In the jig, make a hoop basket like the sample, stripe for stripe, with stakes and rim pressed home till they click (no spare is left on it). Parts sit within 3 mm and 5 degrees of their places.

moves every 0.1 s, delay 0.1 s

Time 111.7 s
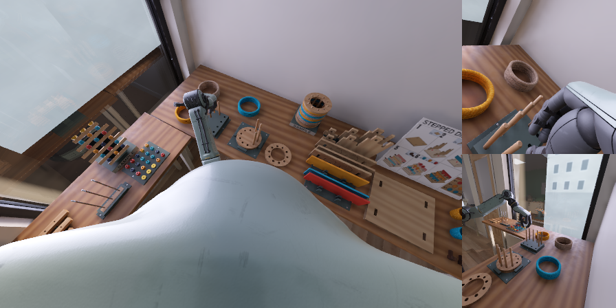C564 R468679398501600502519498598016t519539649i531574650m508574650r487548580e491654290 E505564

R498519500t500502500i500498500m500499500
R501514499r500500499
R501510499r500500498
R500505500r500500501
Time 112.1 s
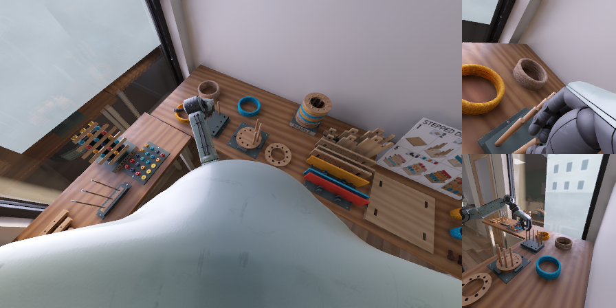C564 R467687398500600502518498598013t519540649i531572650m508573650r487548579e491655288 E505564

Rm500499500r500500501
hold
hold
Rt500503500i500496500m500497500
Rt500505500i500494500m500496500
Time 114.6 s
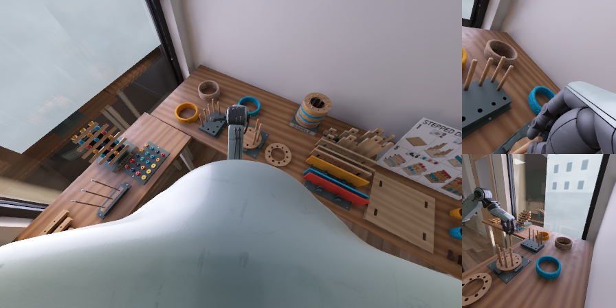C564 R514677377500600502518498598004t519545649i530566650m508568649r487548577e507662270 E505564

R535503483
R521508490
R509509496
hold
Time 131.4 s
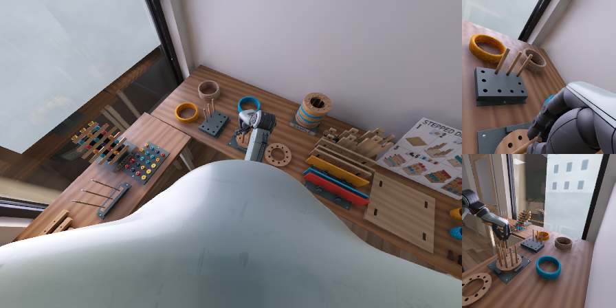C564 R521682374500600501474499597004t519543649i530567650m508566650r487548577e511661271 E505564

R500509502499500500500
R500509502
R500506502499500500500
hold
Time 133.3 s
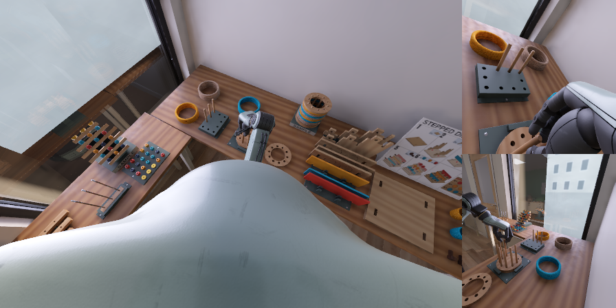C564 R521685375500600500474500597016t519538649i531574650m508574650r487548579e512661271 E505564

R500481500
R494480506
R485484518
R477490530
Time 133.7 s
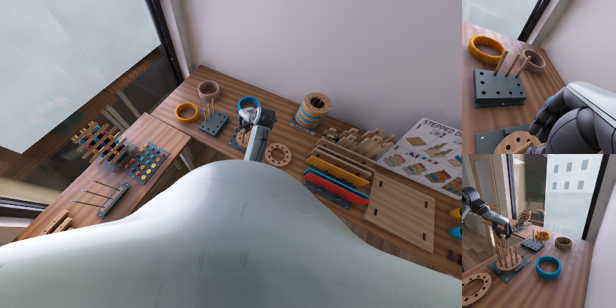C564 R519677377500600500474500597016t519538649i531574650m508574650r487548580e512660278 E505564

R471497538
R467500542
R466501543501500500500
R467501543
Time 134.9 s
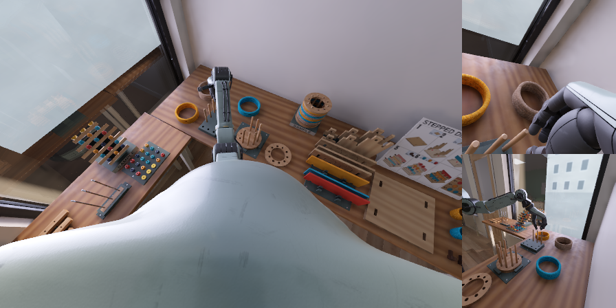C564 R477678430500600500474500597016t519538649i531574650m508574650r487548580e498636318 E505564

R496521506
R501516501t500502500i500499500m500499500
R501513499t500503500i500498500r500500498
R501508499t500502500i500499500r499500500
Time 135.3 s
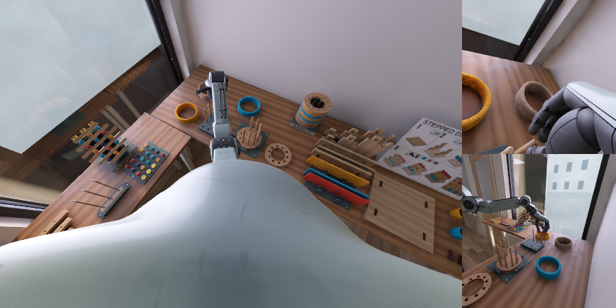C564 R475686433500600501474499597015t519539649i531573650m508573650r487548580e497636319 E505564

Ri500499500m500499500r500500501
Rr500500501
hold
hold
Rt500504500i500496500m500497500
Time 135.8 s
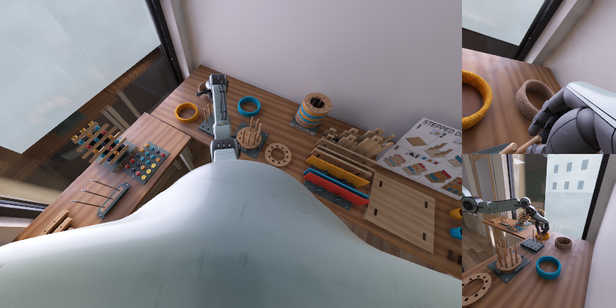C564 R475688433500600502474498597012t519541649i531572650m508572650r487548580e497636318 E505564

Rt500505500i500494500m500495500
Rt500505500i500494500m500495500
Rt500505500i500494500m500495500
R500500500t500502499i500498499m500499499
Rt500502499r500500499
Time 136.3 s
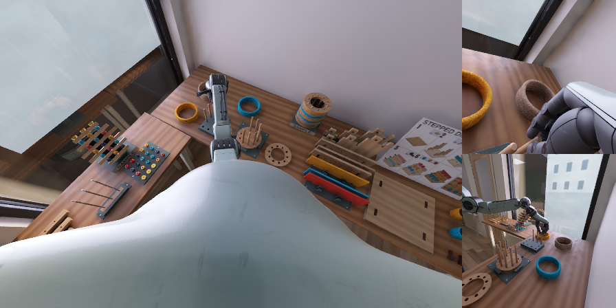C564 R475688433500600502474498597003t519545649i531566651m508567650r487548580e497636318 E505564

R500498500r500500498
R500493500r500500497
R500486500
R500480500
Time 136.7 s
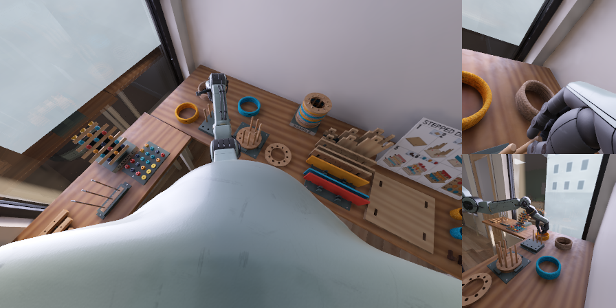C564 R475686432500600502474498597003t519545649i531566650m508568649r487548577e497636318 E505564

R505479496
R515483489
R526489482
R534495475
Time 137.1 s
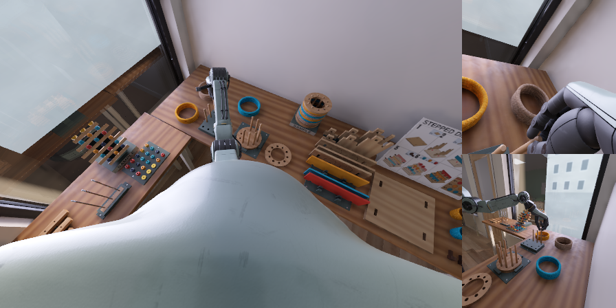C564 R480677429500600502475498597003t519545649i531566650m508568649r487548577e500639315 E505564

R539499472
R540501471
R539501471
R539501472
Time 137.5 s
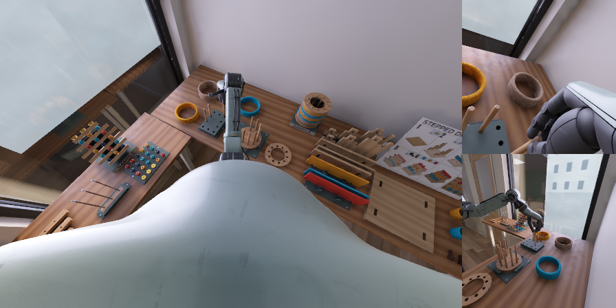C564 R497677417500600503475497597003t519545649i531566650m508568649r487548577e507647305 E505564

R539500472
R540500471
R539501471
R537501473
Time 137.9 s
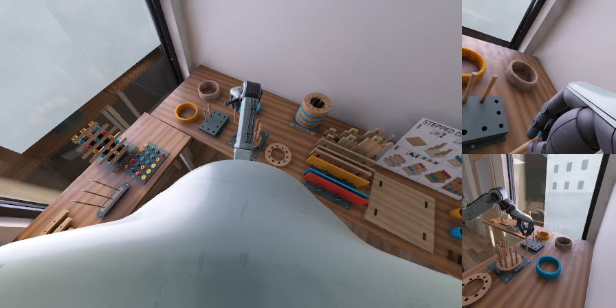C564 R514676405500600502475498597003t519545649i531566650m508568649r487548577e514652295 E505564

R529504479
R516509488
R507509496
hold
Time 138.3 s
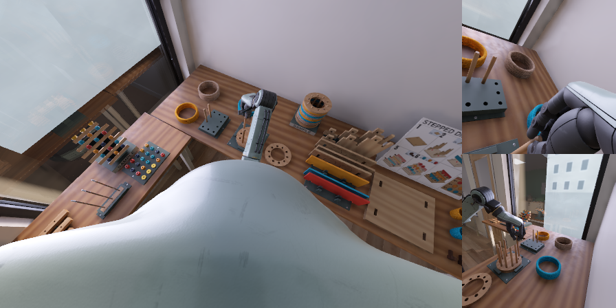C564 R524679397500600502474498597003t519545649i531566650m508568649r487548577e516654291 E505564

R500501500
hold
hold
R502502498
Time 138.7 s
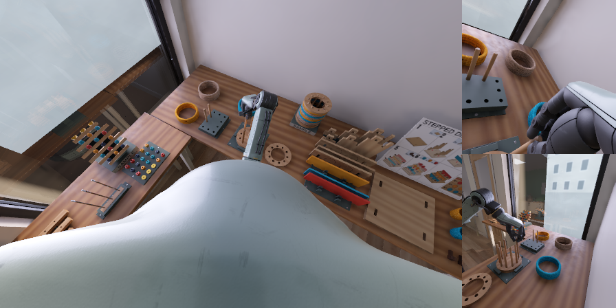C564 R525679397500600502475498597003t519545649i531566650m508568649r487548577e516654291 E505564

R503503496
R502503497
R501503499
R500506500
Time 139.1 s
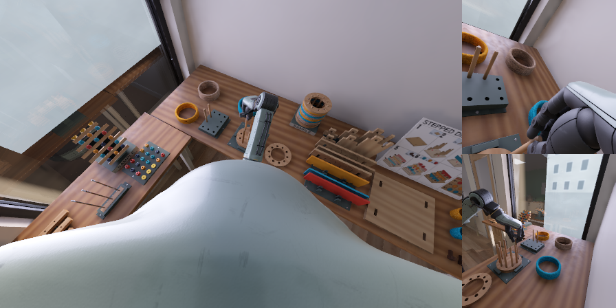C564 R526681396500600502475498597003t519545649i531566650m508568649r487548577e517655290 E505564

R500508500
R499509501499500499500
R498509503498500499500
R498506502
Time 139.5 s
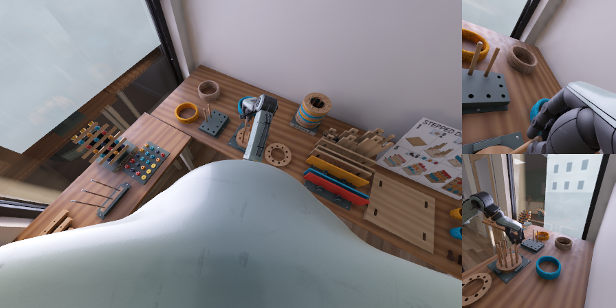C564 R526684396501600500474500597003t519545649i531566650m508568649r487548577e516655290 E505564

hold
hold
Rt501502499
Rt500501500
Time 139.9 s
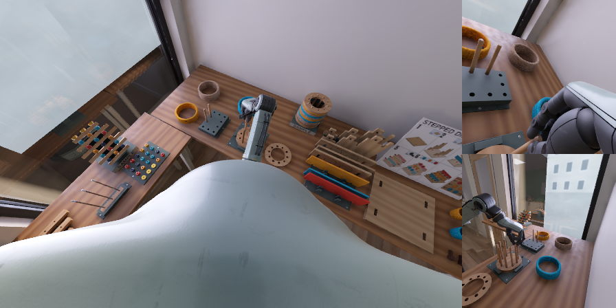C564 R525685396501600500474500597003t519545649i531566650m508568649r487548577e516655290 E505564

Rt500499500i500501500m500501500
R500499501
Rt500499500i500502500m500502500
R500500500t500498500
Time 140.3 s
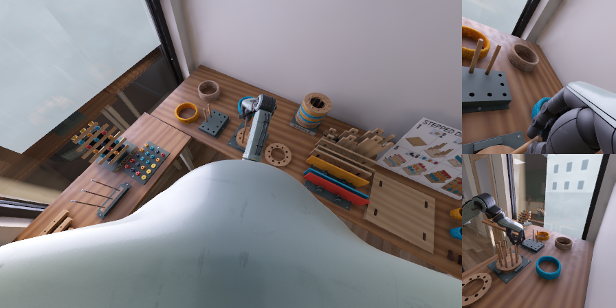C564 R525685396501600500474500597006t519544649i531568650m508569649r487548577e516655290 E505564

Rt500497500i500503500m500504500
Rt500495500i500505500m500505500r500500501
Ri500505500m500503500r500500502
hold
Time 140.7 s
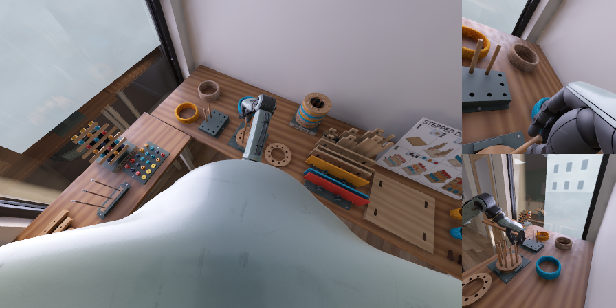C564 R525685396501600500474500597015t519539649i531572650m508574649r487548578e516655290 E505564

R500499500r500500502
R500496500
R500491500
R500484500
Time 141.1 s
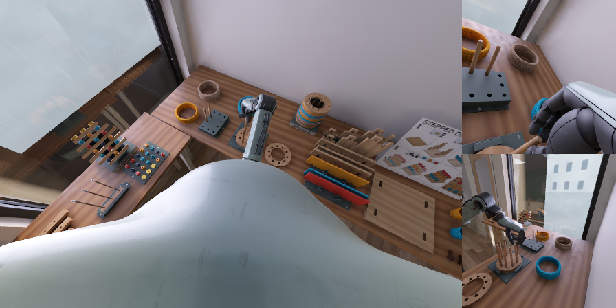C564 R525683396501600500474500597016t519539649i531574650m508574649r487548579e516654290 E505564

R499480501
R491481504500501500500
R481486509500503500500
R469493515500506500500
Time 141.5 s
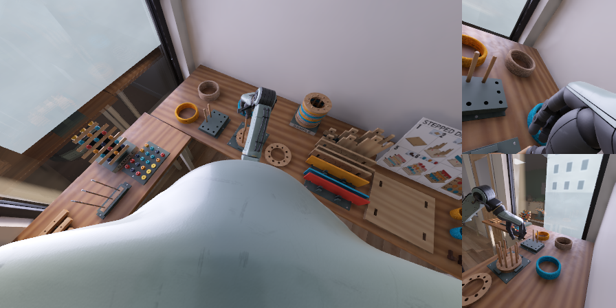C564 R521676398501600500477500597016t519539649i531574650m508574649r487548579e515653294 E505564

R460499519500507500500
R457501520501507500500
R457501521501508500500
R458501520501508500500
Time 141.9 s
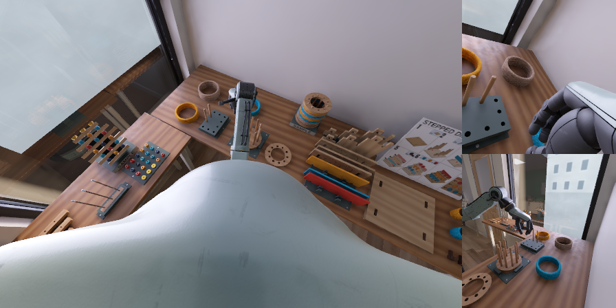C564 R503675407501600500488500599016t519539649i531574650m508574649r487548580e507651298 E505564

R458501520501508500500
R457501520501507500500
R457501520501507500500
R457501520501508501500
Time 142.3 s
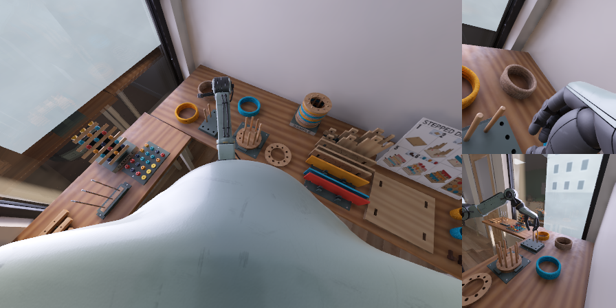C564 R484676416501600501500499600016t519539649i531574650m508574649r487548580e498647305 E505564

R460502519501507501500
R470511515501505500500
R482520509501503500500
R493521503
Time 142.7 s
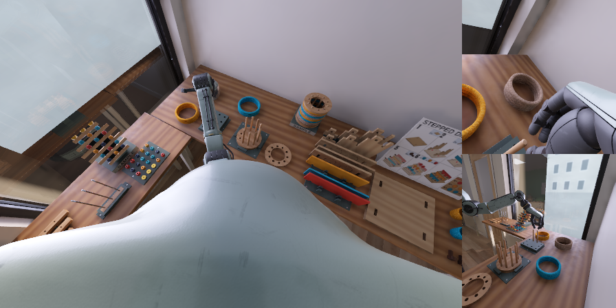C564 R470681423501600501509499600016t519539649i531574650m508574649r487548580e491642310 E505564

R499518500t500502500i500498500m500499501
R501514499t500503499i499499500m499500500
R501511499r500500498
R501506500t500501500m500499500r500500501
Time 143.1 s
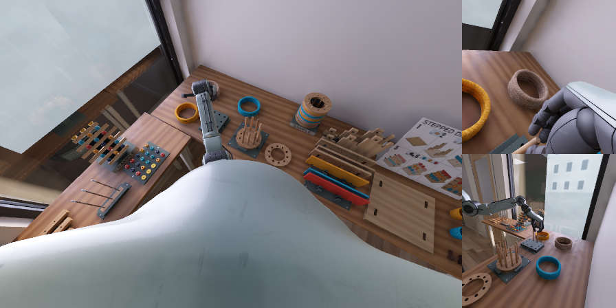C564 R469687423500600502508498600013t519541648i530573650m508573649r487548579e491643309 E505564

Ri500499500r500500501
Rr500500501
Rt500499500
Rt500501500i500499500m500498500
Rt500505500i500496500m500495500
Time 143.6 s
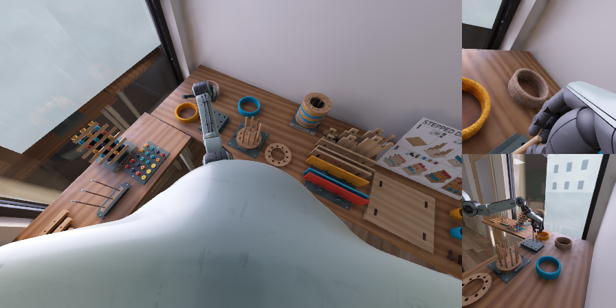C564 R470688423500600502508498600012t519541649i530572650m508572650r487548580e491643308 E505564

Rt500505500i500495500m500495500
Rt500505500i500495500m500495500
Rt501500500i500495500m500495500
Rt500502499i500499499m500499499
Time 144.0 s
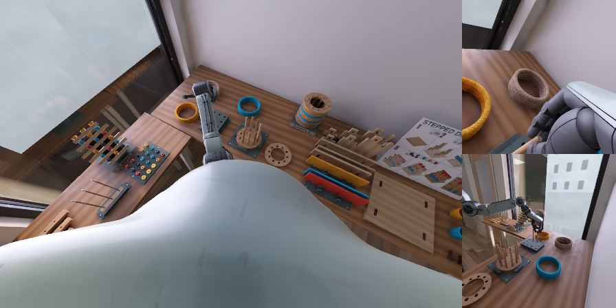C564 R470688423500600502508498600004t519544649i531567650m508567650r487548580e491643308 E505564

R500499500i500500499r500500498
R500495500
R500490500r500500498
R500483500
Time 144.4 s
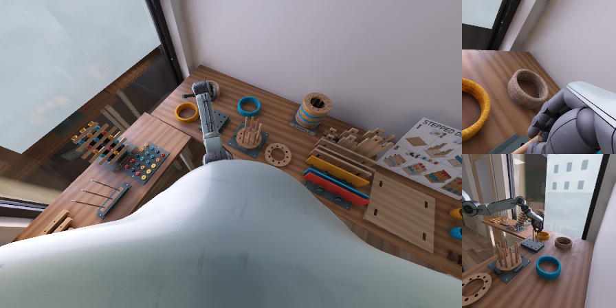C564 R470686423500600502508498600004t519545648i531568650m508567650r487548578e491643309 E505564

R501479498500501500500
R508480492500502500500
R518485485500503500500
R528492477500504500500
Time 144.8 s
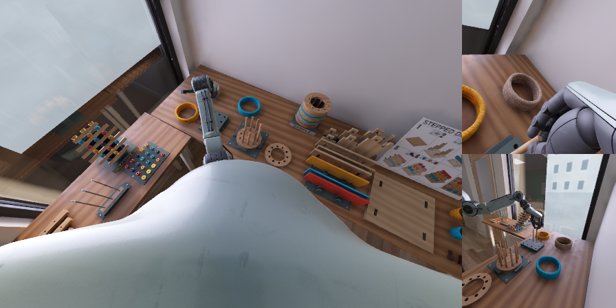C564 R474677419500600502511498599004t519545648i531568650m508567650r487548577e492645307 E505564

R535498471499505500500
R538500468499506500500
R538500467499506500500
R538501468499506500500
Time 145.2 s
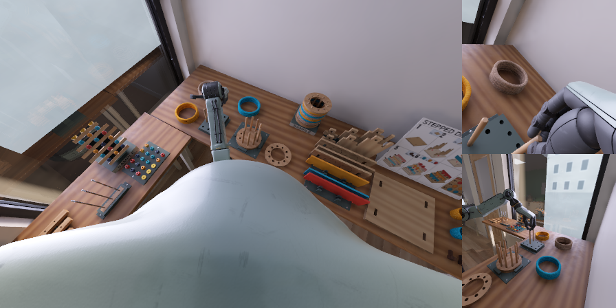C564 R489676406500600502520498598004t519545648i531568650m508567650r487548577e498652295 E505564

R538501468499506499500
R538501468499506499500
R538501468499506500500
R537501469500506500500
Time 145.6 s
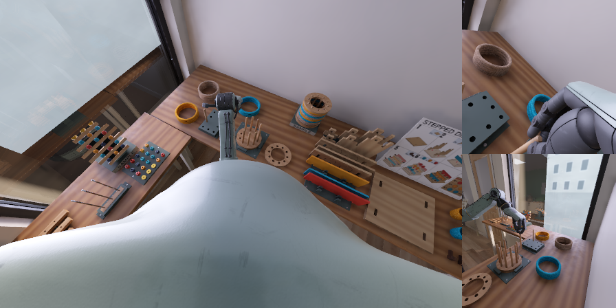C564 R506677392500600502529498596004t519545648i531568650m508567650r487548577e504658283 E505564

R533502472500506500500
R522506481499504499500
R510510491499502499500
R504508497
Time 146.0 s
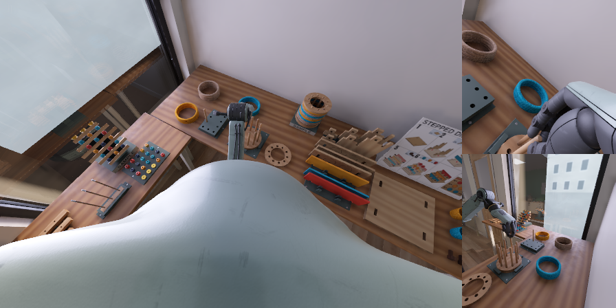C564 R516679383500600502534498594004t519545648i531568650m508567650r487548577e506661275 E505564

hold
hold
hold
R500501499
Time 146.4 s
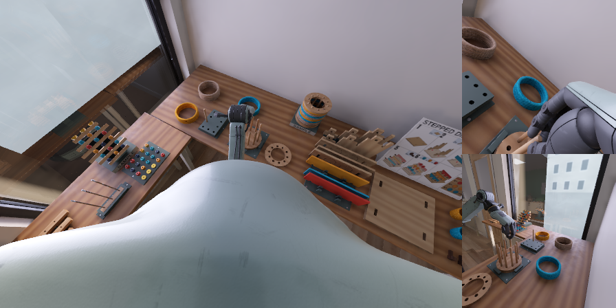C564 R517680383501600502535498594004t519545648i531568650m508567650r487548577e506661275 E505564

R501503498
R501504498
R500504499
R500505500
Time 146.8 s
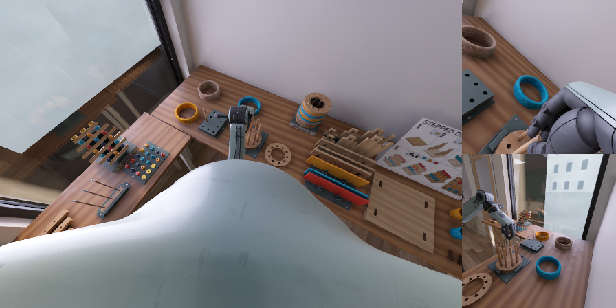C564 R517681382501600502535498594004t519545648i531568650m508567650r487548577e506661274 E505564

R500507500
R500510500
R500510501
R500506501
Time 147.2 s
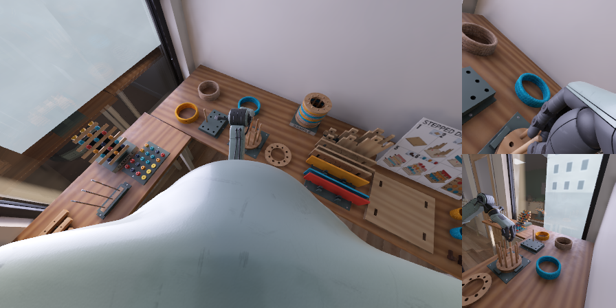C564 R517685383501600502535498594004t519545648i531568650m508567650r487548577e506661272 E505564

hold
hold
Rt501501500r500500499
R500500500499500500500
Rt500499500i500501500m500501500r500500501
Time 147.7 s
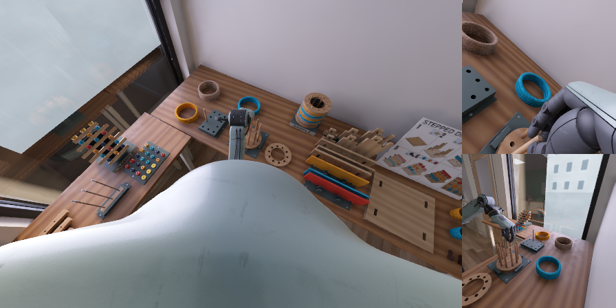C564 R517685383501600501535499594004t520544649i531568650m508567649r487548577e506661272 E505564

Rr500500501
R500499500t500499500i500502500m500502500
Rt500498500m500502500
Rt500497500i500503500m500503500
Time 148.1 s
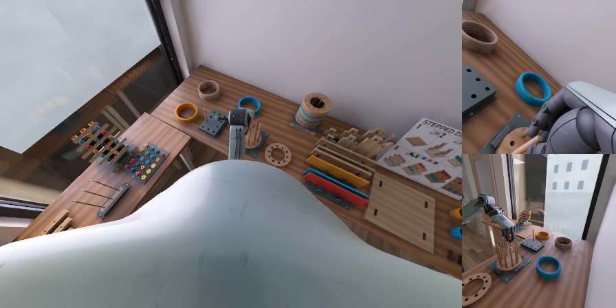C564 R517685383501600501535499594007t519543649i531570650m508569649r487548578e506661273 E505564

Rt500496500i500504500m500504500
Rr500500501
Rt500498500r500500502
Rm500501500
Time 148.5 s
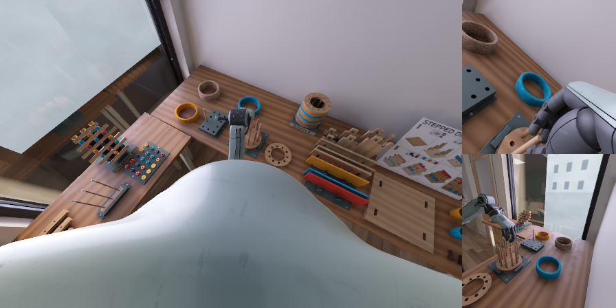C564 R517685383501600501535499594015t519539648i531573650m508573649r487548579e506661273 E505564

R500496500
R500491500
R500485500
R499480500
R498481501500499500500
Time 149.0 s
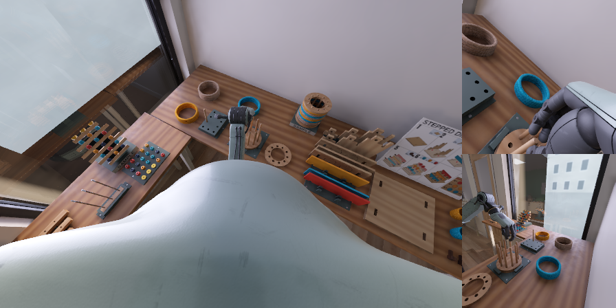C564 R517680383501600501535499594015t519539648i531574650m508573649r487548580e506661275 E505564

R495487503500496500500
R487493508500490500500
R479497512500485500500
R476500515500483500500
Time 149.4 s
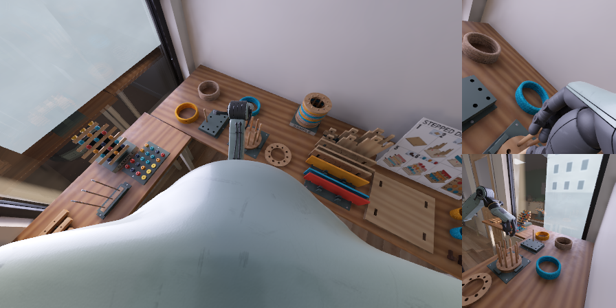C564 R513675385501600501524499597015t519539648i531574650m508573649r487548580e506659279 E505564

R476501515500483500500
R476501514500482501500
R476500514501482501500
R475500515501482501500
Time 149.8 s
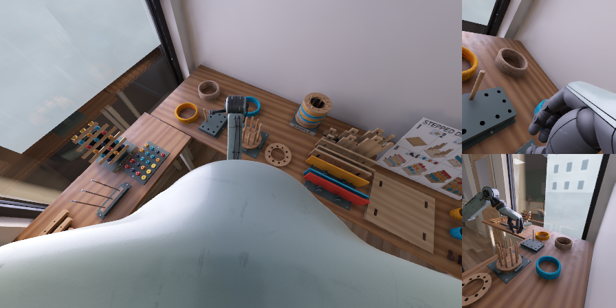C564 R502675391501600501497499600015t519539648i531574650m508573649r487548580e506657285 E505564

R475500515500482501500
R476500514500483500500
R476500515500483500500
R475500515500482501500
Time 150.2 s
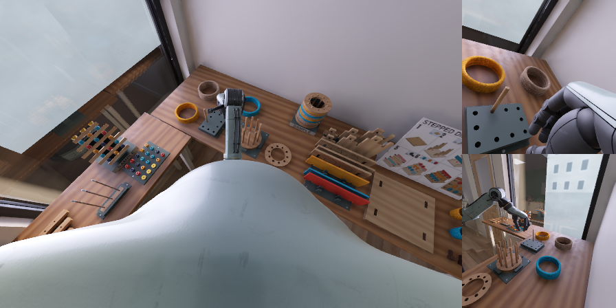C564 R491676398500600501470499595015t519539648i531574650m508573649r487548580e504654293 E505564

R476501514501482501500
R476501514501483501500
R476500515500483501500
R476500515500483500500
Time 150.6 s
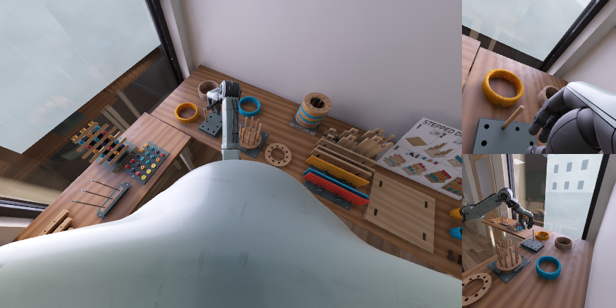C564 R479676405499600501445499584015t519539648i531574650m508573649r487548580e503649302 E505564

R476500514501483500500
R476501514501482501500
R478503513500483501500
R483511510500488501500
